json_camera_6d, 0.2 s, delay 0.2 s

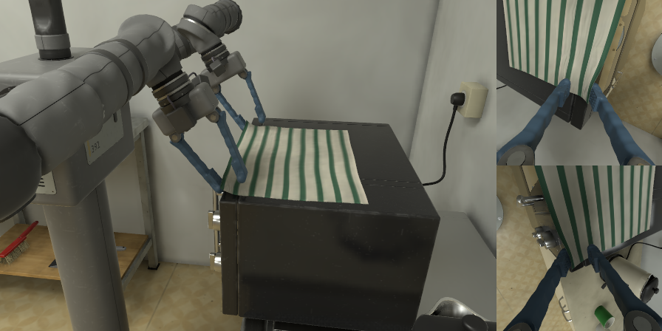R -33 22 695, 49 81 31, 86 -40 -31, 29. L 10 -110 979, 49 82 30, -86 40 31, 31. Camera 1455, 1 -91 -42
{"right": {"position": [-0.033, 0.022, 0.695], "rotation": [0.130, -0.419, 0.899, 0.860, -0.403, -0.312], "gripper": 0.029}, "left": {"position": [0.010, -0.110, 0.979], "rotation": [-0.131, 0.411, -0.902, -0.862, 0.402, 0.308], "gripper": 0.031}}

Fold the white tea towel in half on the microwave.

{"right": {"position": [-0.033, 0.017, 0.693], "rotation": [0.129, -0.418, 0.899, 0.865, -0.396, -0.309], "gripper": 0.000}, "left": {"position": [0.010, -0.114, 0.978], "rotation": [-0.131, 0.412, -0.902, -0.862, 0.402, 0.309], "gripper": 0.000}}
